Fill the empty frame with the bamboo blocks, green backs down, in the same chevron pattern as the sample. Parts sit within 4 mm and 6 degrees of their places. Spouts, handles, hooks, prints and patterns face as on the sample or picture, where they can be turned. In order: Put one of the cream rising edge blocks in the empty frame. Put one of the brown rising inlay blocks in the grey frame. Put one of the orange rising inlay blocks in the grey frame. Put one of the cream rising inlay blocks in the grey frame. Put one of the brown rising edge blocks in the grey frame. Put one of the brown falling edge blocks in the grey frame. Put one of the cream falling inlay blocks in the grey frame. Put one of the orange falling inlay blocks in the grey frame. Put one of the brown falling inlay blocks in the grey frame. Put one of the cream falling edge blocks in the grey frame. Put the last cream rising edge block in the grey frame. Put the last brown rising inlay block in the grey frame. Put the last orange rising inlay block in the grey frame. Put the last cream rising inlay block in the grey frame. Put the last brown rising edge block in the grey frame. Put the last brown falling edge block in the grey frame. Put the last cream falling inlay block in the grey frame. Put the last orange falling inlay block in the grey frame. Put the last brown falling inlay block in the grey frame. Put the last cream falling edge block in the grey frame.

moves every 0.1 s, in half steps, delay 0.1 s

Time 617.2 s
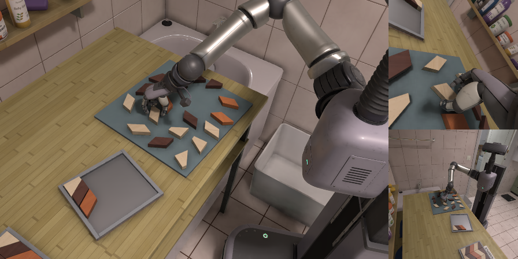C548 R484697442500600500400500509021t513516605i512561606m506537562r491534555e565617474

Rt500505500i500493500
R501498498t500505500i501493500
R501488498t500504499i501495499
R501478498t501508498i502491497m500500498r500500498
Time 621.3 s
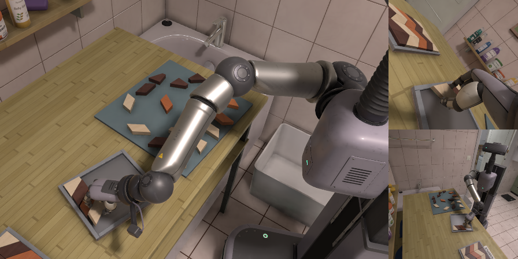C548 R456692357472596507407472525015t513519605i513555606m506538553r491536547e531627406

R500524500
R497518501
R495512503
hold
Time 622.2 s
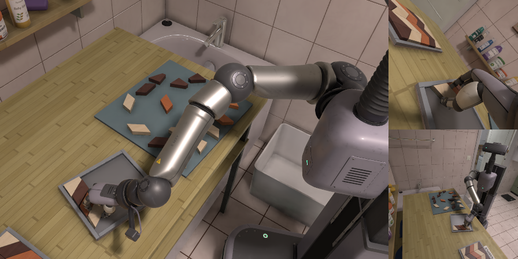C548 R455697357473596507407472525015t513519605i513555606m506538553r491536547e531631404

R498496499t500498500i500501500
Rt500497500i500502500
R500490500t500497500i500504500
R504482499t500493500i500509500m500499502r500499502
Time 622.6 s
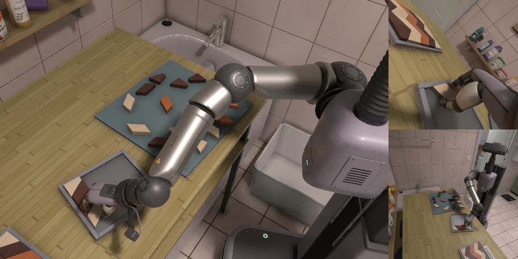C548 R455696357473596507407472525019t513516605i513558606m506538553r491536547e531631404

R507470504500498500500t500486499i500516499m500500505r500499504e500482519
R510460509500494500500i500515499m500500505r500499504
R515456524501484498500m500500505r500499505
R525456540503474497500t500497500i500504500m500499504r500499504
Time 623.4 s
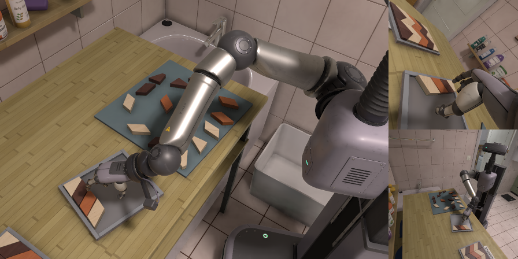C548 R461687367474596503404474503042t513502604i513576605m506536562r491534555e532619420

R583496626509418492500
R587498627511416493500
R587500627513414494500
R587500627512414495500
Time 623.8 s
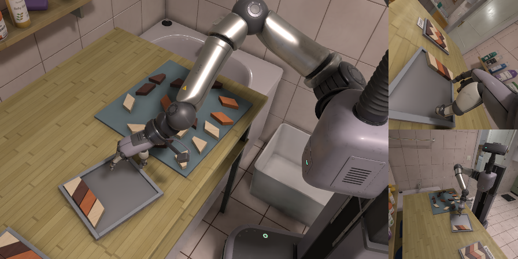C548 R472687386477597498410478463042t513502604i513576605m506536562r491534555e541612445

R585500628511414497500
R582496630511416499500e577418516
R582496631512416502500e565428502
R583496634512416502500e549442493
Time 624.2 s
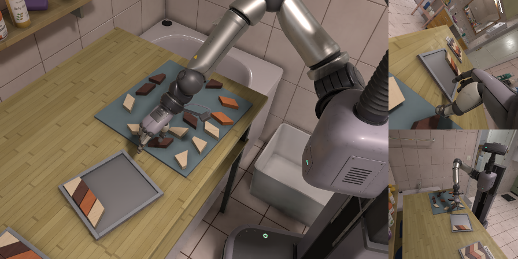C548 R487687407479598494440482422042t513502604i513576605m506536562r491534555e557600457

R585498635514416502500e532454485
R584498636513416504500e516464476
R585498635513414506500e502474473
R582496636513414506500e488486471
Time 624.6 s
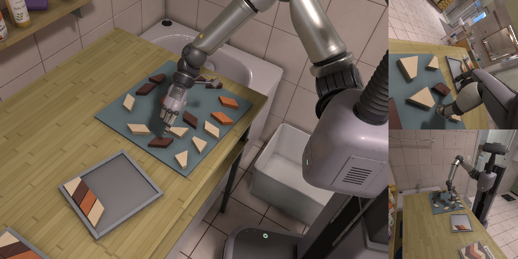C548 R498687425480598491474486405042t513502604i513576605m506536562r491534555e561595456

R582496636512414508500e480494470
R580496635510414509500e471504472
R581496633509414511500e464514474
R581496633507414511500e461522479
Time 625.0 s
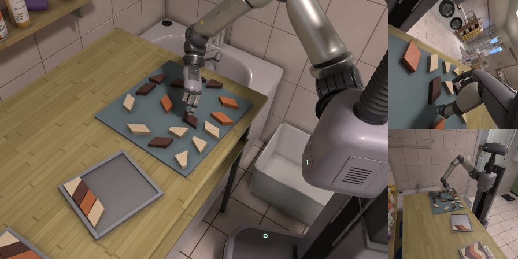C548 R512687447480597486524491403042t513502604i513576605m506536562r491534555e558594452

R581500633506414513500e456530481
R579502633505416512500e454538487
R573510625503420511500e454546493
R566514614503426511500e459548497
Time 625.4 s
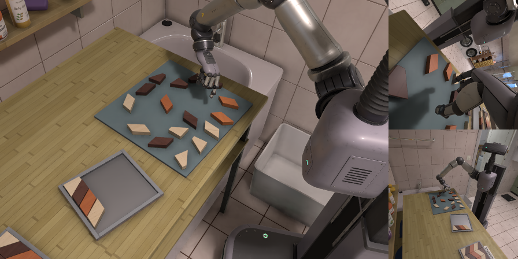C548 R523688465481596480558495419042t513502604i513576605m506536562r491534555e554597450

R553522595501438509500e462550500
R543524575502450507500e468546502
R531524552503464505500e473540504
R521522534501476503500e479532500
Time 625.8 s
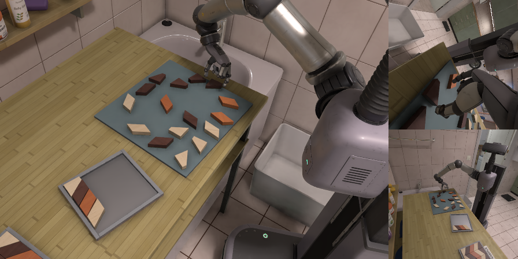C548 R532691480483595474582499443042t513502604i513576605m506536562r491534555e547606451

R513514519501486503500
hold
hold
hold
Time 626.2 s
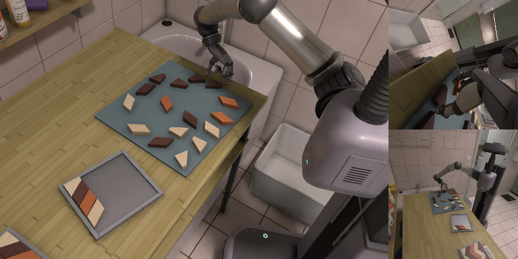C548 R534693483484595473586500448042t513502604i513576605m506536562r491534555e546608451

hold
hold
hold
hold
R499498496
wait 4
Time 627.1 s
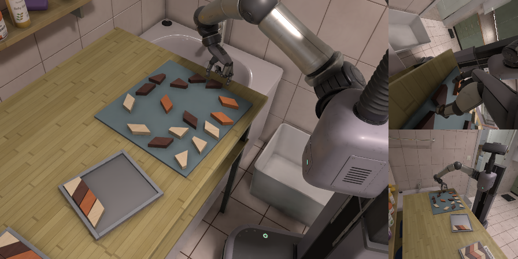C548 R534693482484595473586500448042t513502604i513576605m506536562r491534555e546608450

R499502502
R497504503e490514497
R497510503e485522493
R497514501e482524490
R498516499e484522491
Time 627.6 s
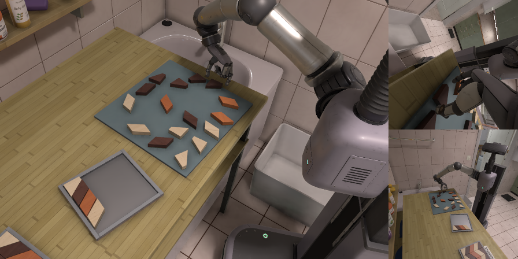C548 R533694483484595473586500448042t513502604i513576605m506536562r491534555e544610450

R501514498e485520493
R501510498
hold
hold
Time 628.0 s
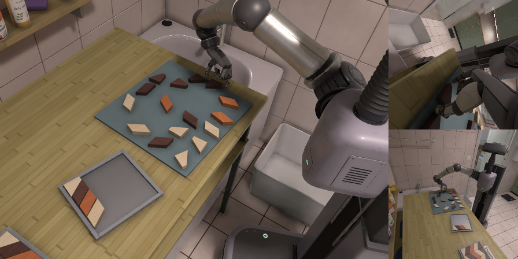C548 R533697483484595473586500449042t513502604i513576605m506536562r491534555e543612449

hold
hold
R501500498t500505500i500495500
Re493508496
R501502498t500505500i500495500
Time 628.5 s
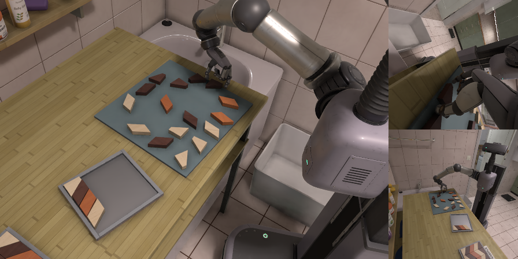C548 R533697483484595473586500448037t513505604i513572605m506536562r491534555e542613449

Rt500504500i500495500
Rt500504500i500495500
Rt500504500i500495500
Rt500504500i500495500
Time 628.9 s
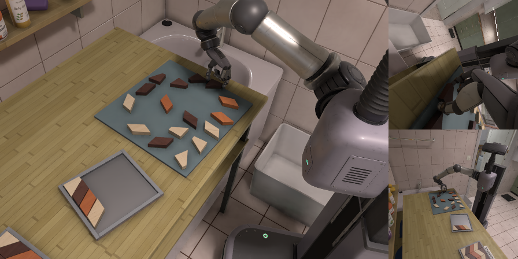C548 R533697483484595473586500448030t513509604i513567605m506536562r491534555e542614448

R501496498t500504500i500495500
R501486498t499500500i500499500
R501476498t500505500i500496500m500500499e497492489
R500462494500502500500t500509499i501491499m500500497r500500498e499484483
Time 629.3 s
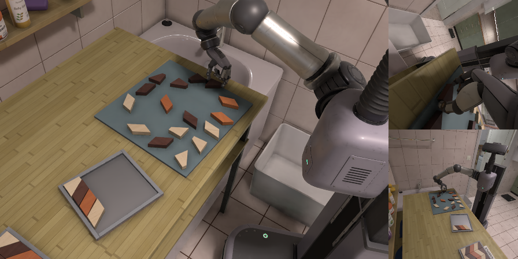C548 R533697483484595473586500448028t513510604i513565606m506536562r491534555e542614448

R496454486500504500500t501512499i501489498
R487454469500512500500m500500497r500500497
R475458448500520500500t501513498i501487497m500500497
R461468420501532498500i501488498r500500498
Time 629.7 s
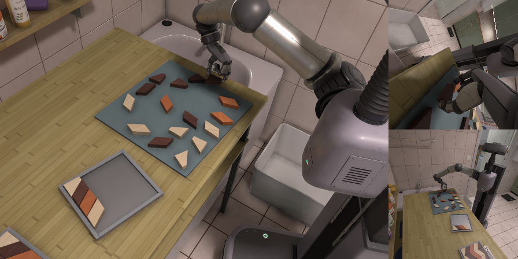C548 R531690480483595474583500444026t513512605i513563605m506536558r491534552e541609443

R448476395499542497500m500500497r500500498
R435486370498552499500r500500498
R424492351498558499500e501460418
R419496339498564499500m500500498r500501498e507458414
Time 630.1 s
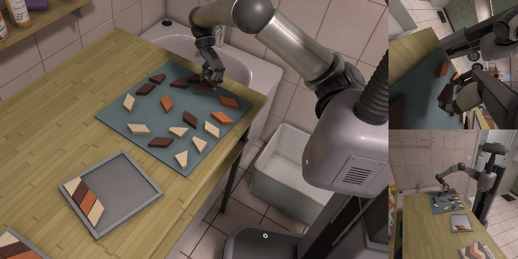C548 R522687463478595479568500426025t513512604i512564605m506536556r491534550e541604433

R417498334498566499500
R417498333498568499500e515462408
R416498332498568499500m500501499r500501498e527454429
R416498330498568499500e539446456
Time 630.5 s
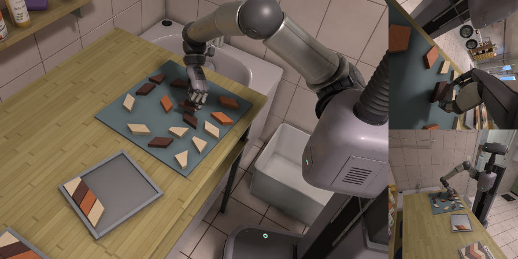C548 R510687441473595486542499409025t513512604i512564605m506537554r491535549e542599422

R416498330496568501500e544448474
R416498330496568501500e540456479
R414496329497568501500e531468481
R412496329497566501500e521480480
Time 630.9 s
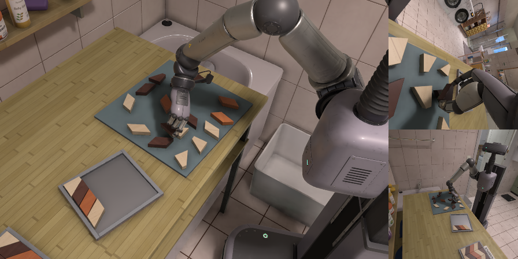C548 R496688413470595497504498400026t513512604i512564605m506537553r491536547e548591415

R412496329497566501500e511492480
R412496329497568501500e496504486
R412496329497568501500e485516481
R412494329497568503500e476530465
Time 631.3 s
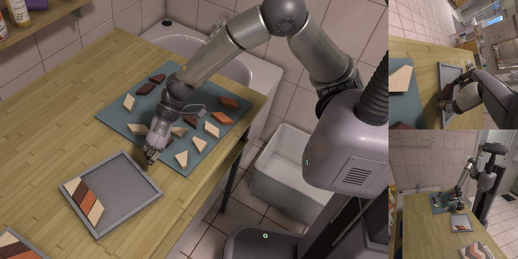C548 R484688391470595506474498404026t513512604i512564605m506537553r491536547e549590412

R423494349497560503500e477538446
R444494394499542504500e483530455
R469494440499524504500e490518472
Re494508492
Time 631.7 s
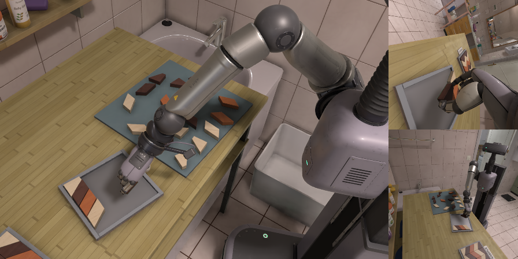C548 R473688370472595514446497416026t513512604i512564605m506537553r491536547e546595404

hold
hold
hold
hold
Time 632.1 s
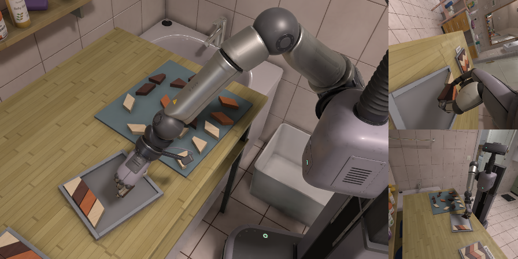C548 R472687369472595514445496417026t513512604i512564605m506537553r491536547e546596404

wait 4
Re498500506
R502498501e495502515
Re492504525
R500498500492500499500t500512499m500500499r500501500e481512565
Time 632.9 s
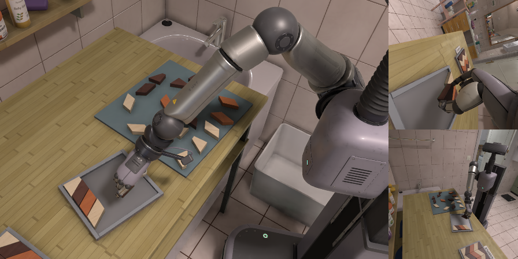C548 R472687369472595514445496417026t513512604i512564605m506537553r491536547e546596405

R501494496475498498500
R496490494466498500500
R492488493464502501500
R485486487470506503500
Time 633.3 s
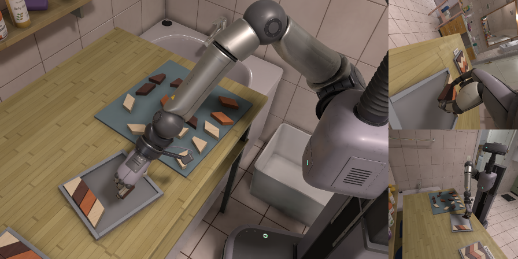C548 R472687368472596506446489417026t513512605i512564605m506537552r491537547e541599420

R482488477476510503500
R479490468484514503500
R477494461491516501500
R476498457497518501500
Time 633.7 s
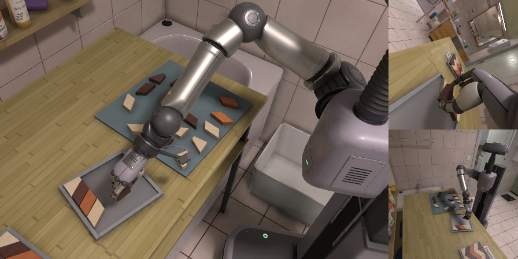C548 R470686365471596493443477421026t513512605i512564605m506537552r491537547e537612435

R476500452504520499500
R476502450509520499500
R478502451515520499500
R481504456520520498500
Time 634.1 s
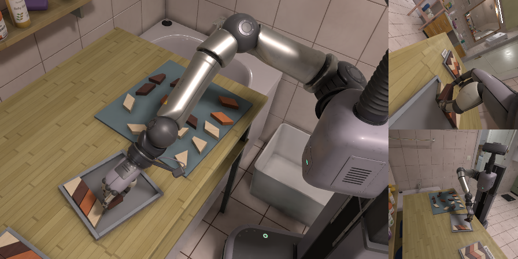C548 R466686357471596498434478428026t513512605i512564605m506537552r491537547e534616428

R483504461522518497500
R485508468525516495500
R490514474527512494500
R495518482523508495500
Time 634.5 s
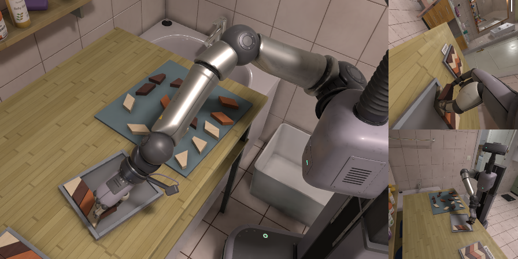C548 R463687352473596509428486432026t513512605i512564605m506537552r491537547e533616418

R499520489516504495500
R501516496
hold
hold
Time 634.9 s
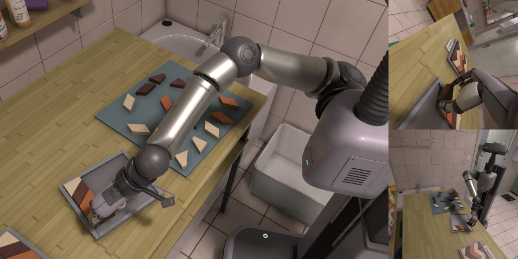C548 R462689351476595520425495434026t513512605i512564605m506537552r491537547e533618411

hold
hold
R501508496503500503500e499508497
R502516494504502506500
R502528494
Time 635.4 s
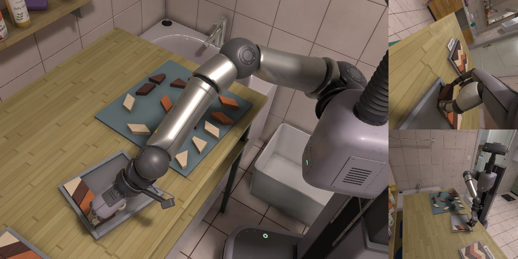C548 R462690351476595521425496434026t513512605i512564605m506537552r491537547e532619411

R503532497
R503532497
R501526498
R497518501
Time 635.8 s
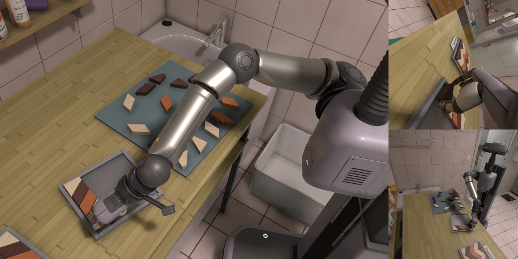C548 R462695350475594522425495434026t513512605i512564605m506537552r491537547e532621409

R495510503
R495504496
R495502490
hold
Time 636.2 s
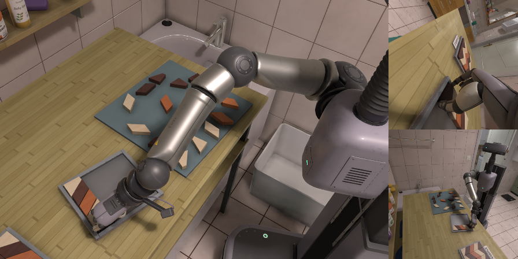C548 R462697350474594523425495434026t513512605i512564605m506537552r491537547e532623409

R499500491
hold
hold
hold
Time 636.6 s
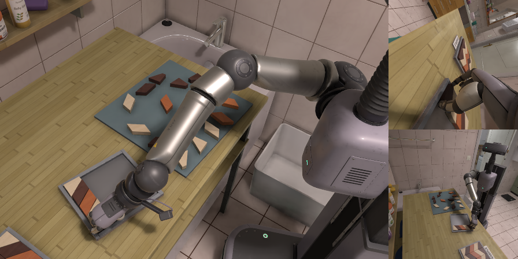C548 R461698349474594523425495434026t512512605i512563605m506537552r491537547e532624407

Rt500510499i501491499
R501496498t500503500i500497500
Rt500499500i500501500
R501494498t500498500i500502500
R502488501t500497500i500503500
R502482501t500496500i500504500
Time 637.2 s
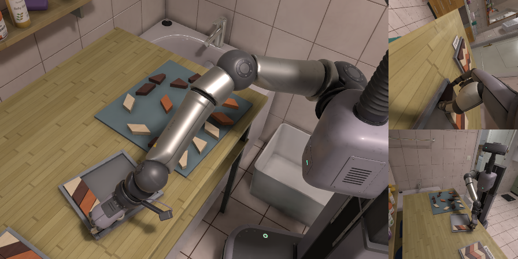C548 R461697349474594523425495434029t512510605i512565605m506537552r491537547e532623407

R503472505500502500500i500506500m500499504r500499503
R505462510500506500500t500498500m500498506r500498505
R512458523500516500500m500499506r500498506
R517456539500526500500t500501500m500500505r500499505
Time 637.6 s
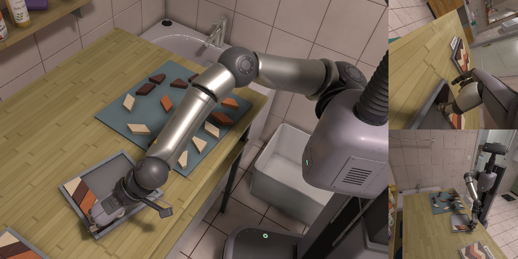C548 R461694349475594523424495435035t512506605i512571606m506536556r491535550e532621408

R525462560500540500500m500501504e514450528
R532468582500554500500r500500502
R538480603501566498500
R544488617501576498500
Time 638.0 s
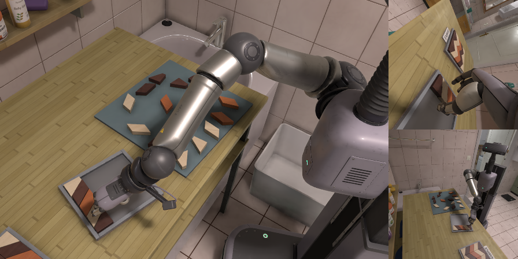C548 R464688357479594526414495449034t512507605i512572605m506536561r491534555e534614412

R547494627501582498500e519458531
R548496631501586498500e517466533
R550498632501588498500e516472537
R549498634501588498500e514476536
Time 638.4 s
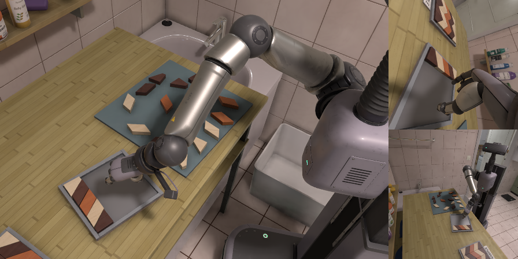C548 R472687378494594532400496493034t512507605i512572605m506537562r491534555e538606418

R551498634501588498500e512480540
R551498634501588498500e512484542
R551500636501588498500e512488546
R551500636501588498500e511492550
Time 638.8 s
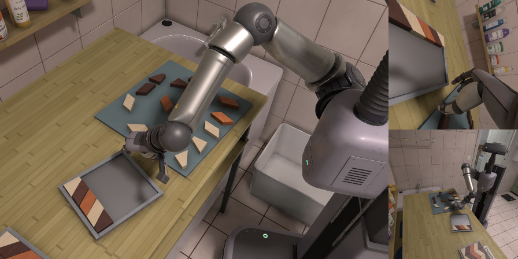C548 R479687396508595532405497532034t512507605i512572605m506537562r491534555e539603423

R551498636500588500500e514494555
R551498634500586500500e515498557
R551498634498586499500e516500560
R551498634498586499500e519502565
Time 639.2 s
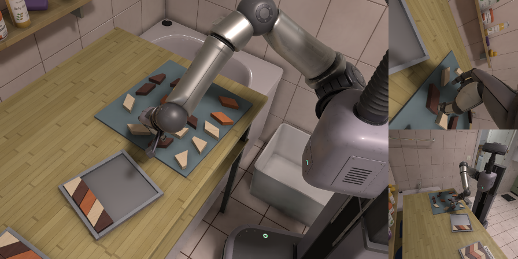C548 R488687419522595523434497575034t512507605i512572605m506537562r491534555e542602433

R553498637498588499500e518506567
R553498637500588500500e522508568
R553498637500586500500e524512569
R553498635500586500500e526514569
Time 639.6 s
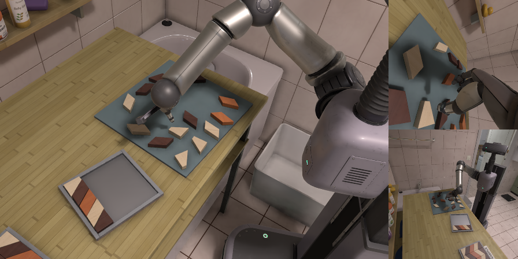C548 R495687437529595511469499595034t512507605i512572605m506537562r491534555e544602441

R553498635500586500500e528518570
R555500635500586500500e528522568
R555502635500586500500e529526566
R556506634500586500500e530532564
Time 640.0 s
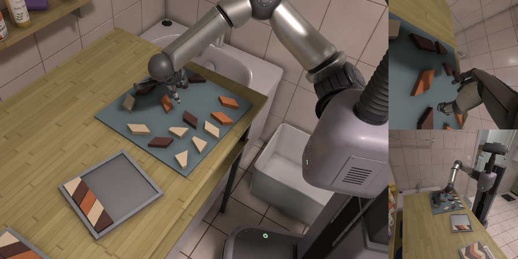C548 R504687460531595495519499598034t512507605i512572605m506537562r491534555e550606454

R552512626500580500500
R547518614500572500500
R541524595500560500500
R533526574502548501500
